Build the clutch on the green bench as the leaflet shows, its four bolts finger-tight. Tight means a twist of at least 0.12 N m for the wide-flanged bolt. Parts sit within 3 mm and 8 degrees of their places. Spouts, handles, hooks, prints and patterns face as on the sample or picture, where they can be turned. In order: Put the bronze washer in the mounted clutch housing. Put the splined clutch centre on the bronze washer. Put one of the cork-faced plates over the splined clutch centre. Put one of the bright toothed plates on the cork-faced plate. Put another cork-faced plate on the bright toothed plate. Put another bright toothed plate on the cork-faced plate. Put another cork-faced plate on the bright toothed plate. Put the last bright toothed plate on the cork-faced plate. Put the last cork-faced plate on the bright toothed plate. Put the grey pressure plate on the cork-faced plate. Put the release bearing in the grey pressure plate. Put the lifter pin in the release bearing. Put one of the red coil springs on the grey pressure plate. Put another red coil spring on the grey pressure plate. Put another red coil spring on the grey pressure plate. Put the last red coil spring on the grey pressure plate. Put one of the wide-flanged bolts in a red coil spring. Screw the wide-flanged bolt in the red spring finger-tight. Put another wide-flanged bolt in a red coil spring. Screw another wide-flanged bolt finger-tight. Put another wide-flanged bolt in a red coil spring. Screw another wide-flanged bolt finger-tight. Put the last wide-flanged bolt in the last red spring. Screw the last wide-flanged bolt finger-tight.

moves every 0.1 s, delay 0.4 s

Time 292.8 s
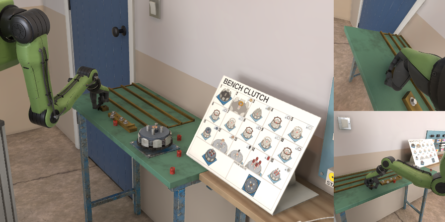C524 R427711743501600503535496594002t518534606i518558608m507543568r490540561e391679654

hold
R500499500
hold
hold
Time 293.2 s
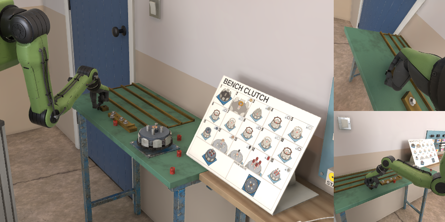C524 R427710743501600503535497594002t518534606i518557608m507544567r490541560e391679654

R500496500
R500493500
R500491500
R500492500
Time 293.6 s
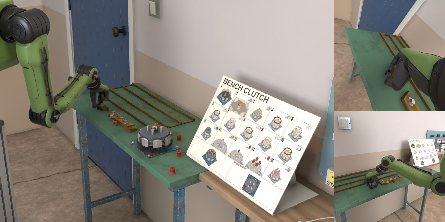C524 R427710743501600503535496594002t518534606i519557608m507544567r490541560e391679654

R500495500
hold
hold
hold
